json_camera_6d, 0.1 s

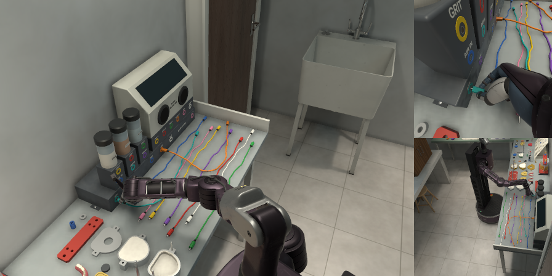R -315 232 1275, -65 57 50, 45 -24 86, 0, tips 11 32 103, 13 51 105, 6 38 52, -8 36 47, -18 35 42. Base. Camera 1012, 0 -79 -62
{"arm": {"position": [-0.315, 0.232, 1.275], "rotation": [-0.609, -0.788, 0.095, 0.448, -0.243, 0.860], "gripper": 0.000, "thumb": [0.011, 0.032, 0.103], "index": [0.013, 0.051, 0.105], "middle": [0.006, 0.038, 0.052], "ring": [-0.008, 0.036, 0.047], "little": [-0.018, 0.035, 0.042]}, "base": [0.000, 0.000, 0.000]}

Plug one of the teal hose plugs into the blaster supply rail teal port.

{"arm": {"position": [-0.324, 0.232, 1.273], "rotation": [-0.608, -0.789, 0.086, 0.437, -0.242, 0.866], "gripper": 0.000, "thumb": [0.016, 0.057, 0.091], "index": [0.019, 0.024, 0.091], "middle": [0.006, 0.038, 0.053], "ring": [-0.009, 0.036, 0.047], "little": [-0.018, 0.034, 0.043]}, "base": [0.000, 0.000, 0.000]}
